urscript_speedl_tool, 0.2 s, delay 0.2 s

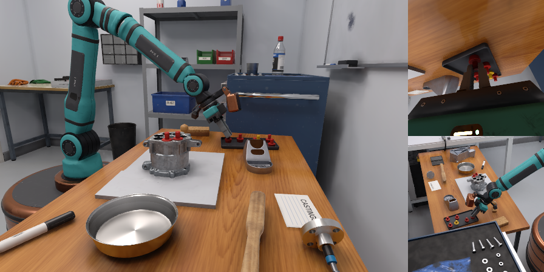R 96 249 933, 55 81 -18, 30 0 95, 11. Camera 287, 0 27 96, 100 -1 0

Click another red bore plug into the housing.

speedl(in_tool([-0.077, -0.075, -0.135, 0.02, 0.02, 0.04]), a=5)
rq_move(255)
